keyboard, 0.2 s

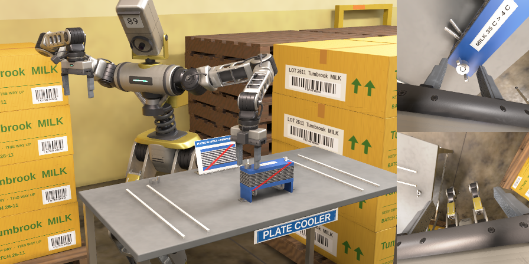R -448 330 1879, 0 100 0, -85 0 52, 110. L 156 530 1624, 0 100 0, 79 0 -61, 55. Base. Camera 658, 0 25 97, 100 2 0

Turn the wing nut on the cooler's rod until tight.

L> q1
